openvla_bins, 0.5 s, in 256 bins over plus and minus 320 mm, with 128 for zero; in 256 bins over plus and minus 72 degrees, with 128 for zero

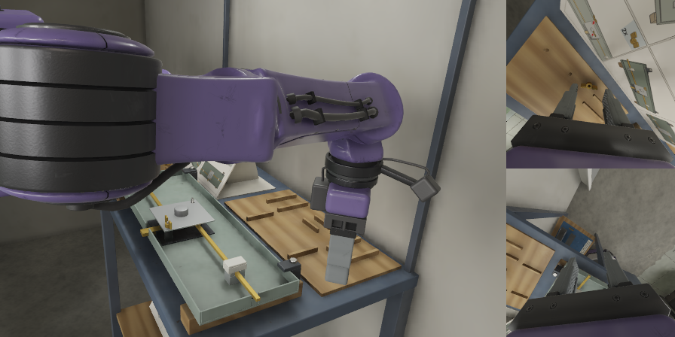R 117 127 552, -5 93 36, -27 34 -90, 49. L -278 -58 1292, -5 93 36, 93 17 -32, 47. Base. Camera 483, 5 -93 -36

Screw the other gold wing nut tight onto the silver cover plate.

128 128 128 128 128 128 132 127 135 131 128 128 128 127 128 128 128
